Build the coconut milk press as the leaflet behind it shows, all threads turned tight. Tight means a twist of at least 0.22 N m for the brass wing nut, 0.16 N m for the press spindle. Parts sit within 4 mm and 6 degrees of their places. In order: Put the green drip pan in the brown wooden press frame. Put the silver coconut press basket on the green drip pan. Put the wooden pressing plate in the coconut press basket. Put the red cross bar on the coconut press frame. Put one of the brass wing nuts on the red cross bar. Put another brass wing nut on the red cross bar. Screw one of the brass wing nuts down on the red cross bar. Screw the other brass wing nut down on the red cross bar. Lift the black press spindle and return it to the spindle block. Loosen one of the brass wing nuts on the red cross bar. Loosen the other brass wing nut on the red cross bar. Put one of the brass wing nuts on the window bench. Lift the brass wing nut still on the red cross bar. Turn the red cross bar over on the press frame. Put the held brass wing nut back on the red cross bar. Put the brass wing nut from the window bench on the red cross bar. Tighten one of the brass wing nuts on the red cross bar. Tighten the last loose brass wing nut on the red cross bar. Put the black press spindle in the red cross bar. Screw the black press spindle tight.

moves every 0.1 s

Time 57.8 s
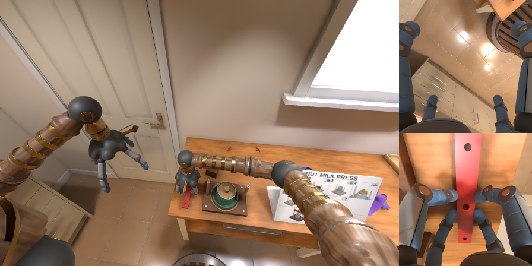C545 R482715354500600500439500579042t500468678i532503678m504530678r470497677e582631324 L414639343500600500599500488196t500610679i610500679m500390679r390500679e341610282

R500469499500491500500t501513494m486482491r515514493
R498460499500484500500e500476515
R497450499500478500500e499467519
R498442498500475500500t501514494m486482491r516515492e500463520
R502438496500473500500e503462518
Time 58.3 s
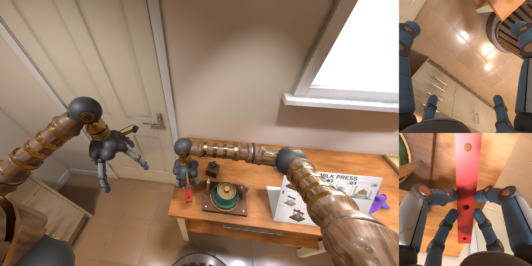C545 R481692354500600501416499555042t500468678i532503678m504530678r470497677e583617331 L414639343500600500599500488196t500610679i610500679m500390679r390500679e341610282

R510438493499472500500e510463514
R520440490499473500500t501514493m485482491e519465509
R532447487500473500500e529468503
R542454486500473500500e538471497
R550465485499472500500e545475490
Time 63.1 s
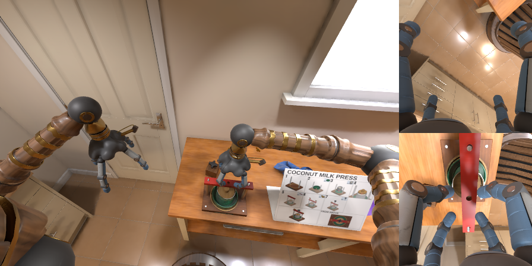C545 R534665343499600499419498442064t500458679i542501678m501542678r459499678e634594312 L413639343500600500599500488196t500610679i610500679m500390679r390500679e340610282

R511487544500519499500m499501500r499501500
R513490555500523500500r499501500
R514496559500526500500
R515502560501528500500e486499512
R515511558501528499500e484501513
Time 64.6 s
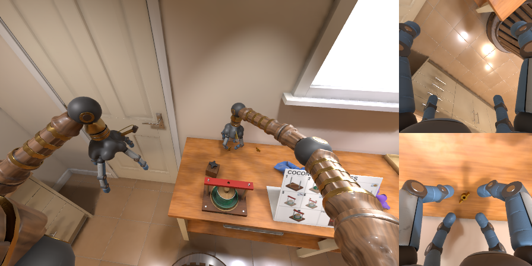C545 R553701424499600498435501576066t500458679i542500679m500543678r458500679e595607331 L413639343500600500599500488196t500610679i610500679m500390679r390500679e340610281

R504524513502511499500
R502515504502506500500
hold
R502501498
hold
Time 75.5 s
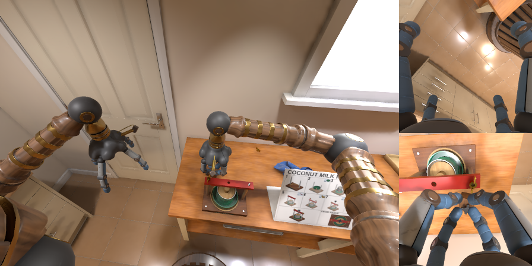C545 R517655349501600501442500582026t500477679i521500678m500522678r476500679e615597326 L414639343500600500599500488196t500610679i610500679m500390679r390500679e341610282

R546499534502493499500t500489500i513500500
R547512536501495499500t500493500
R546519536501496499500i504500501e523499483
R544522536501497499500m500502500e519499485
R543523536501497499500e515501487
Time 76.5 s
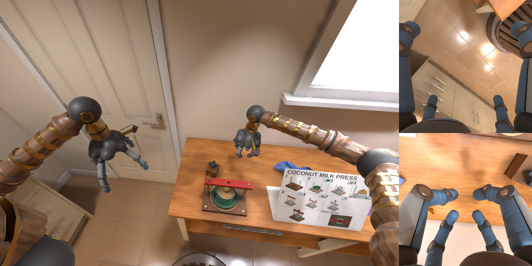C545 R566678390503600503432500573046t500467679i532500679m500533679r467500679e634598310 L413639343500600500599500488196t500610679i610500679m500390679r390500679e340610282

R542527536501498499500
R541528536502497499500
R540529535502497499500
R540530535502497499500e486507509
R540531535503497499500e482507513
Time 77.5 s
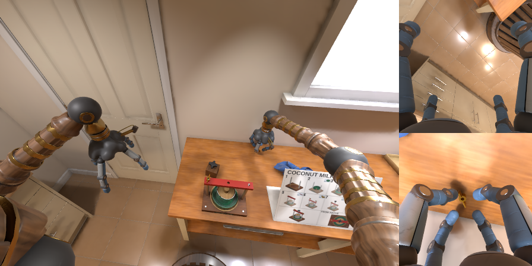C545 R604709423505600506422500562046t500467679i532500679m500533679r467500679e618607319 L413639343500600500599500488196t500610679i610500679m500390679r390500679e340610281

R502507502
hold
R500499499
R500500499500500500500
hold
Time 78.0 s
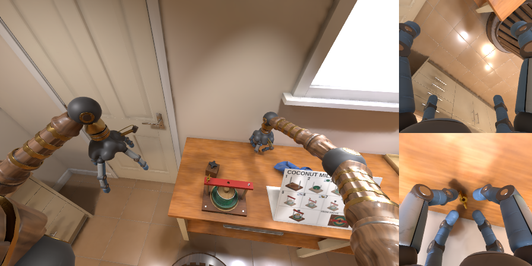C545 R605710424506600507421500562046t500467679i532500679m500533679r467500679e617608320 L413639343500600500599500488196t500610679i610500679m500390679r390500679e340611282

hold
R500505499500498500500t500503500i497500500m500497500r502500500
R500511499500497500500t500506500i494500500m500495500r504500500
R500513499r504500500
R501511500t500506500i494500500m500495500r505500500
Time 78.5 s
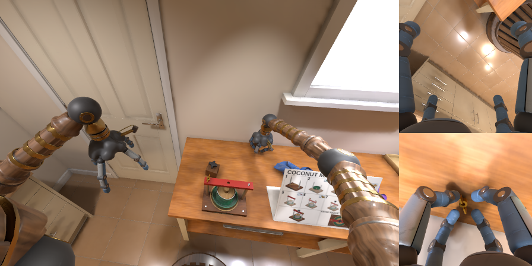C545 R605715424506600507420500559036t500473679i527500679m500529679r470500679e615610320 L413639343500600500599500488196t500610679i610500679m500390679r390500679e340611282

R501509500t500501500i494500500m500495500r505500500
R501506499501500500500i494500500m500495500r505500500
Ri494500500m500495500r505500500
Ri495500500m500495500r505500500
Ri495500500m500495500r505500500
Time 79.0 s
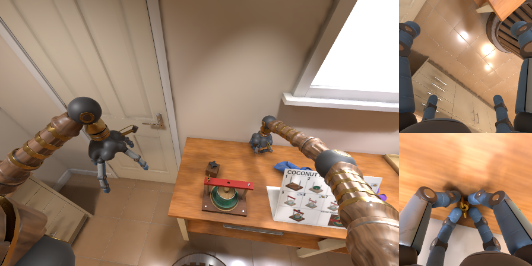C545 R605717424506600508420500559030t500473679i520500679m500523679r476500679e613612321 L413639343500600500599500488196t500610679i610500679m500390679r390500679e340611282

Ri494500500m500494500r505500500
Ri495500500m500494500r505500500
Ri495500500m500494500r503500500
Rt500504498i497500497m499496497r504501497
Rt500507497i493500495m499492494r509501495
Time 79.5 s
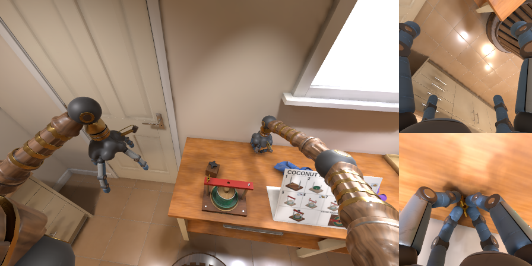C545 R605718424506600508420500559022t500475678i514500678m501517679r480499679e613612321 L413639343500600500599500488196t500610679i610500679m500390679r390500679e340611282

Rt500510495i488500491m499487491r514501491
Ri487500492m499487492r514502492
Rr514503492
Rr513505493
R500498498t500501500i492499495m499493496r509505495
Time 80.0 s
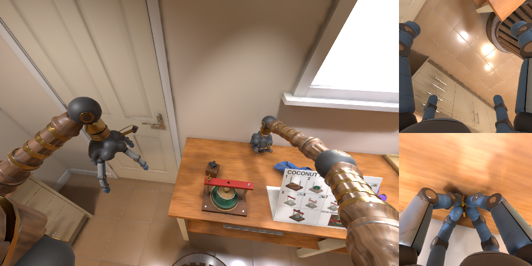C545 R605718424506600508420500559015t500480676i513500677m501515677r482497678e613612320 L413639343500600500599500488196t500610679i610500679m500390679r390500679e340611282

R500491499r509506495
R500484497500501500500i491499495e505490502
R496478490500503500500i490500495
R492475481500505500500m499492496r510506495
R487471472500506500500t500502499i489500494
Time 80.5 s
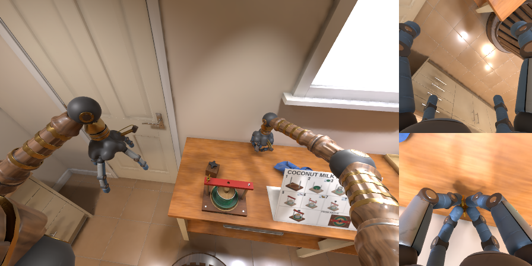C545 R602707419507599508423500564017t500479677i514500677m501515677r482498678e621607317 L413639343500600500599500488196t500610679i610500679m500390679r390500679e340610281

R483468465499505501500t500504498i487500492m499490494r512506493
R479465459499505501500i486500492m499488494r513506493e528488481
R477462455499506501500e527486481
R476461453499505501500e523487482
R476462452499505501500e519489484
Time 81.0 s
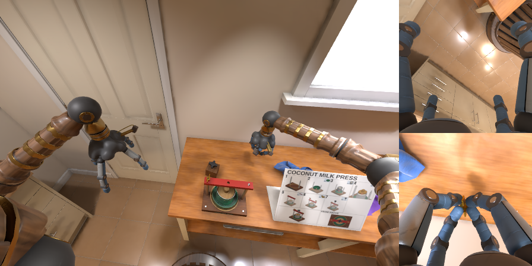C545 R589687396507599508430499571016t500480677i513501677m501515678r482498677e639601304 L413639343500600500599500488196t500610679i610500679m500390679r390500679e340611282

R475462452498505500500i486500492r513507493e516489486
R475462452498505500500m499488493e513490489
R475461452498506501500e511488491
R475462452498507501500
R475463452498507500500
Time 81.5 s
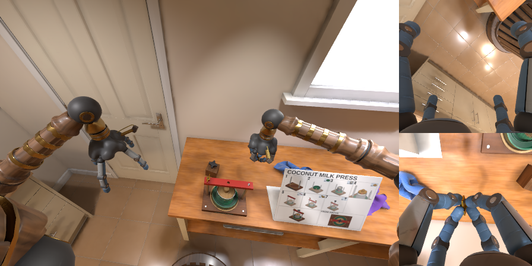C545 R575666369508599507439500579015t500480677i513501677m502514677r483500677e647594296 L413639343500600500599500488196t500610679i610500679m500390679r390500679e340610282

R474465451498509500500m498490494
R471474448499511501500i486500492e499498501
R470486445499512500500e498497504
R472500448498512500500e497491508
R476513457498510500500e496498508
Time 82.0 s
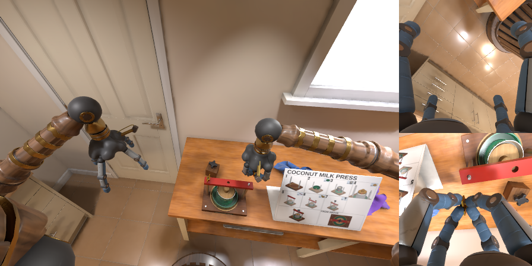C545 R560658342510599505457500590015t500480677i513501677m502514677r483500677e648591296 L413639343500600500599500488196t500610679i610500679m500390679r390500679e340610282

R485519471499507500500e494510504
R493518485499504501500e496513500
R498511495t501503498
R500504498t501503498
Rt501503498
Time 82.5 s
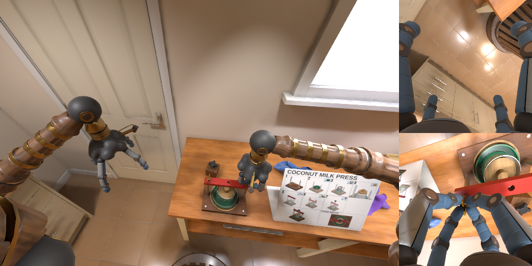C545 R556665336509600503461501592014t500480676i513501677m502514677r483500677e647595297 L413638343500600500599500488196t500610679i610500679m500390679r390500679e340610282

Rt501503499
Rt501503499
R500500498502500497500t501503499i486501492
R499500497505500494500t501503498i485501491
R498500497507500493500t501503498e490487517
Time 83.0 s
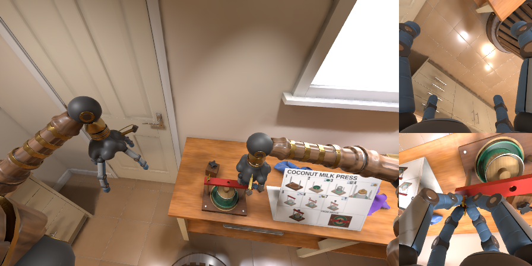C545 R556665336515599508461498592014t500480676i513501677m502514677r483500677e645594299 L413639343500600500599500488196t500610679i610500679m500390679r390500679e340610282

R498501496507500492500t501502498i485500491e489474523
R499500497505500494500t501502499e492478518
Rt501502499
Rt501500500i488500493m497493496r509504495
Rt501500501i489500494m497494497r508504496
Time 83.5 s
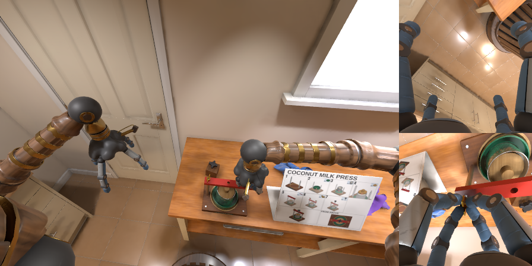C545 R556665336522597514461496592015t500479676i513501677m502514677r483500677e642587306 L413639343500600500599500488196t500610679i610500679m500390679r390500679e340610282

Rt501500501
Rt501500500
R501500499t501501499
Rt501501499m498494497
Rt501501499
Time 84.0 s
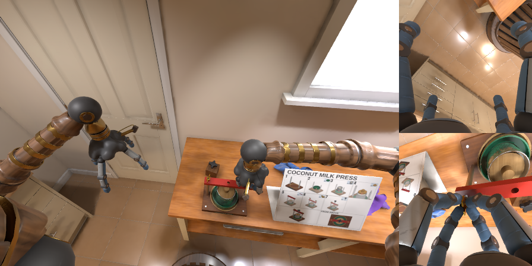C545 R556666336522597513461496592016t500479677i512501677m501515677r482500678e642587305 L413639343500600500599500488196t500610679i610500679m500390679r390500679e340610282

Rt501501500
Rt501501500
Rt501501500
R501500498t501501499
R500502498t501501499
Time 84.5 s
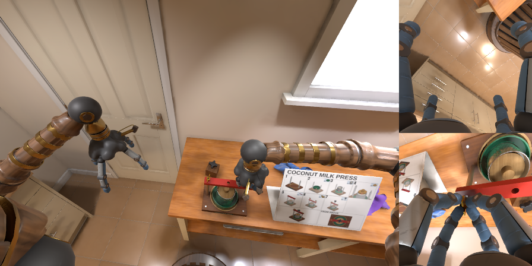C545 R556666336522597513461496592016t500479677i512501677m501515677r482500678e642587305 L413639343500600500599500488196t500610679i610500679m500390679r390500679e340610282

R500503498t501501499
R500503499t501501500
R501503499t501501500
R501503498t501501500
R501503498t501501499
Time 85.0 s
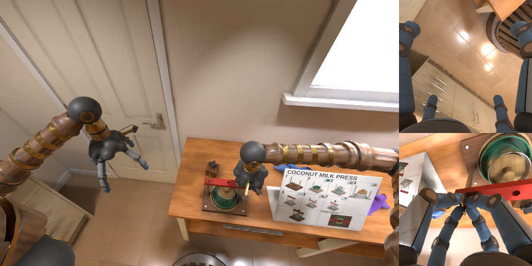C545 R556668336522597514461496592016t500479677i512501677m501515677r482500678e642588305 L413639343500600500599500488196t500610679i610500679m500390679r390500679e340610282

R500504498t501501499r509504495
R500504498t501502498i488499493m499493496r511504494
Rt501503498m499491494r512503493
Rt501504498i487499492m499490494r514503493
Rt501504498
Rt501504499
Rt501502499i491499495m499493497r509502495
R500500498t500501500i498500499m500498499r502500499
R500497498t500499500i501500500m500501500r499500500
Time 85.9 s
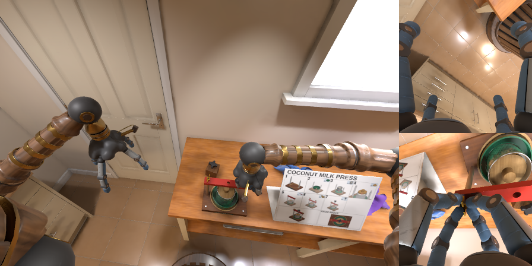C545 R556669336522597514461496592017t500479677i512502677m501516678r481501678e642588305 L413639343500600500599500488196t500610679i610500679m500390679r390500679e340610282

R500490498t500498500i502500500m500501500r499500500
R499484500499500502500t500497499m500502499r498500499
R496483505494500508500i503500500m500503500r497500500
R494485508491500514500t500493500i510499500m500510500r492500500
R495489508491500514500t500494502i514499501m499511501r492500501e511505484
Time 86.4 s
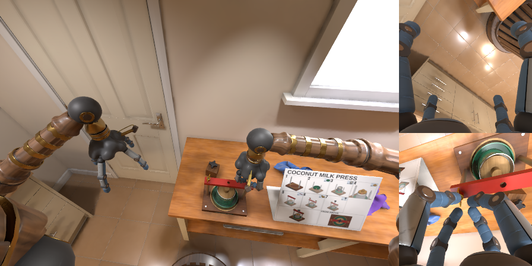C545 R553661338508600504462499592028t500473676i518502676m501521677r476501677e646588301 L413639343500600500599500488196t500610679i610500679m500390679r390500679e340610282

R496494506494500511500i513498502m499510501r493500501e508505488
R498497503497500506500t500499502i509499502
Rt500500501m500503501
Rr499499501
hold
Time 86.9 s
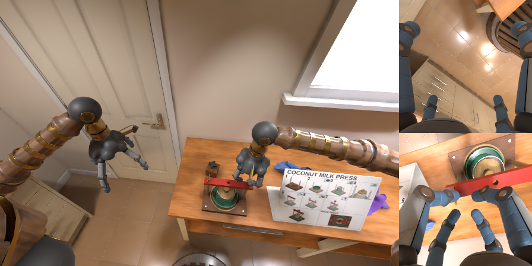C545 R552660339500600500461500592039t500471679i529500678m500529678r471500679e647589298 L413639343500600500599500488196t500610679i610500679m500390679r390500679e340611282

R501500499t500501500i501500501m500501501
Rt500509500i501501504m500501504r500501502
Rt500534495i500502506m499500506r500502506
Rt500547487i500504508m499500508r492503510
Rt500544483i502504507m499502507r493503508
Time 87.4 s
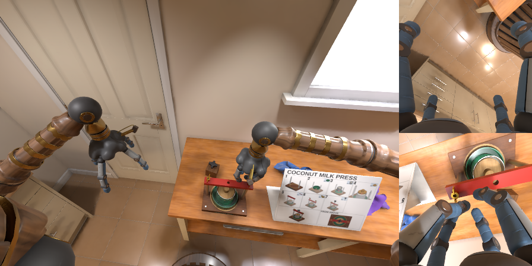C545 R552660339500600500461500592004t500508672i532503687m500532687r465502688e647589298 L413639343500600500599500488196t500610679i610500679m500390679r390500679e340611282

Rt500527486i507503505m499507506r502502503
Rt500512492i499501501m500499502
Rt500506496i494500499m500494499r503500500
Rt500498501i490499493m500489492r504499495
Rt500490507i492497477m501485475r505498479
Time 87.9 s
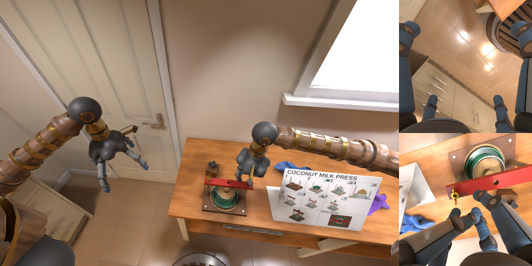C545 R552660339500600500461500592000t500525663i526505685m499529687r471503687e647589298 L413639343500600500599500488196t500610679i610500679m500390679r390500679e340611282

Rt500484511i497496456m501497455r501497455
Rt500479514i507496452m501505452r493497450
Rt500481514i513498470m501501457
Rt500487508i511499488m500502477
Rt500493504i506500497r496500495
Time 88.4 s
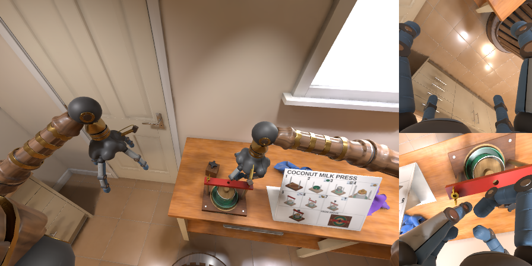C545 R552660339500600500461500592009t500504677i531500636m500533634r467500633e647589298 L413639343500600500599500488196t500610679i610500679m500390679r390500679e340611282

Ri504500496m500502498
R500502499
R500511498500501501500r499500500
R500518498
R501517498
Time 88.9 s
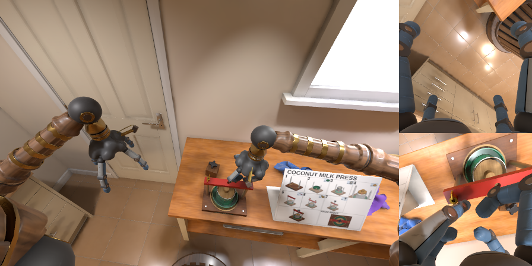C545 R552666339500600500462500593014t500500679i534500632m500534632r466500632e647592297 L413639343500600500599500488196t500610679i610500679m500390679r390500679e340611282

R504513501500499500500
R512506507500495500500
R520501508500492500500
R524499499500491500500
R523500489500490500500e516491480
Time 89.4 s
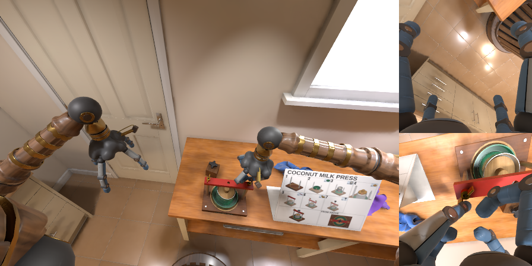C545 R559668341500600499453500588012t500503678i534500632m500534632r466500632e651592292 L413639343500600500599500488196t500610679i610500679m500390679r390500679e340611282

R516500479501490500500t500497501e513491482
R505500474501491500500
R491500476500491500500t500495502
R480500484499490500500t500496502
R475500497499490500500
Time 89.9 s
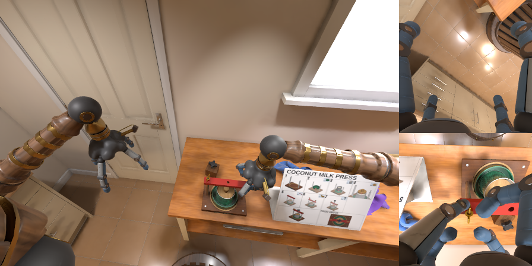C545 R557668331500600500435500576017t500497680i534500632m500534632r466500632e653590289 L413639343500600500599500488196t500610679i610500679m500390679r390500679e340610283

R477500508500490500500
R485499518500491500500
R496499523500491500500
R509499521501490501500
R520500514501491501500t500503499e508488492
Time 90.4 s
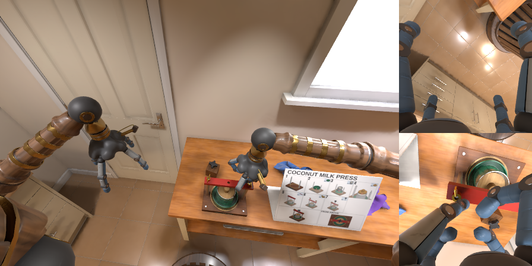C545 R554668341499600500422500563015t500499679i534500632m500534632r466500632e648589297 L413639343500600500599500488196t500610679i610500679m500390679r390500679e341610282

R526500504501491500500t500503499e513488485
R526501492500490500500
R519500481500491500500t500498501
R508500475500491500500
R495500475500490500500t500496502
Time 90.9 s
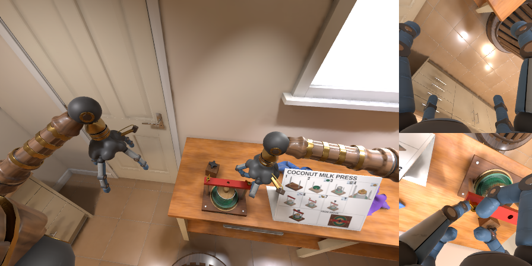C545 R562669334499600500412500548013t500501678i534500632m500534632r466500632e654585288 L413639343500600500599500488196t500610679i610500679m500390679r390500679e340611282

R484500481500490500500t500496502
R476500493500491500500
R476500505500491500500
R482500516500491500500t500502499
R492499522500490500500e489493518
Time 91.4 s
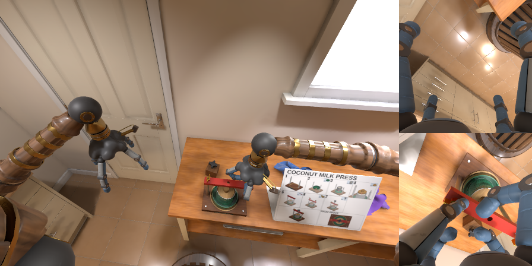C545 R552669336500600499405500531018t500497680i534500632m500534632r466500632e649586297 L413639343500600500599500488196t500610679i610500679m500390679r390500679e340610282

R506499522500490500500t500504498
R518500518501491500500t500503498
R525500507501491501500t500501500
R527500495500491501500t500498501
R522501483500491500500
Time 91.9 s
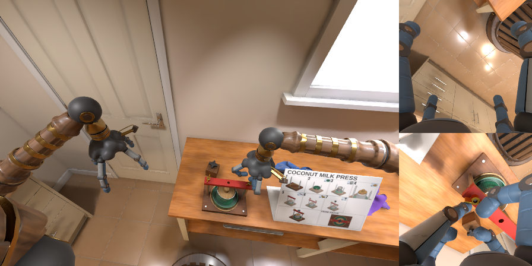C545 R561669340499600499401499513011t500504677i534500632m500534632r466500632e652581293 L413639343500600500599500488196t500610679i610500679m500390679r390500679e340610282

R511501476501490500500
R497500475501490500500t500496502
R486499479500491500500t500497502e495497508
R478499490499491500500
R475500502499490500500
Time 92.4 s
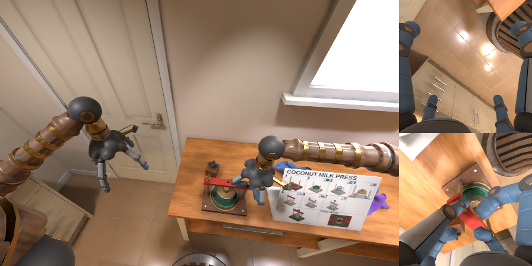C545 R555669331499600500400499494019t500496681i534500632m500534632r466500632e652580293 L413639343500600500599500488196t500610679i610500679m500390679r390500679e340610283

R480500513500491500500
R490500521500491500500
R503499524500491500500t500503498
R515500520501490500500t500501499
R524500510501490500500
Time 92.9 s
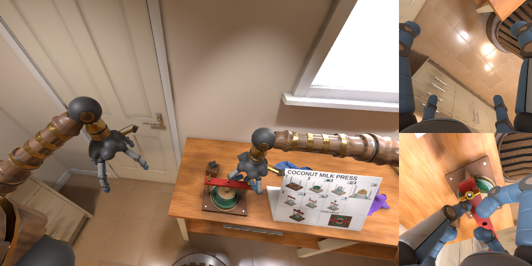C545 R555669341500600499403500475012t500503677i534500632m500534632r466500632e648579300 L413639343500600500599500488196t500610679i610500679m500390679r390500679e341610282

R527500499501491500500
R522500486500491501500e515493479
R513500477500491501500t500497502e511494483
R501500475501491500500t500497502e505497492
R492500478500492500500e498499502
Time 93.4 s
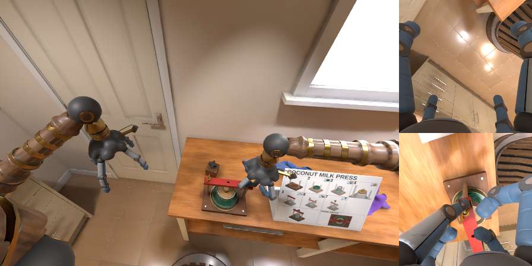C545 R561669333499600500409499458018t500497680i534500632m500534632r466500632e654575291 L413638343500600500599500488196t500610679i610500679m500390679r390500679e340610282

R493500487499495500500e497501504
Rt500502499e498499503
R500499499500500500500t500503498
Rt500504498
R496499498500499500500t500504498
